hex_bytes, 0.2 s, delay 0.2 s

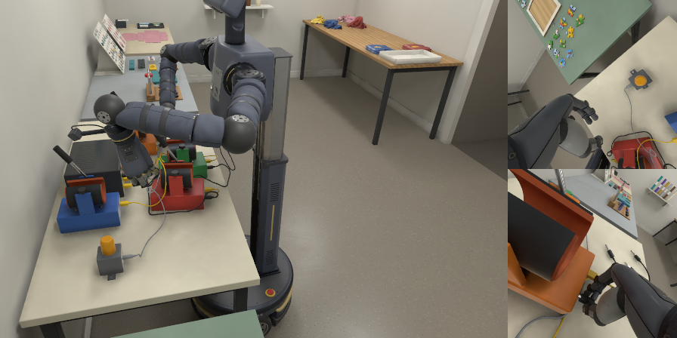R -411 870 1645, -10 99 -12, -19 10 98, 10, tips 14 27 124, 23 51 125, 5 52 124, -10 43 56, -22 42 51. L -301 578 907, 2 74 67, -39 -61 69, 29, tips 15 -25 124, 23 -68 126, 6 -69 125, -10 -40 66, -22 -39 59. Base. Camera 1711, 2 52 85, 100 -4 0

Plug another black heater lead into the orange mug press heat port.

8287F57FD800800800FFF800800800800800800800800800800800800800800800800800800800800800B29800800800800800800800800800800800800800800800800800800
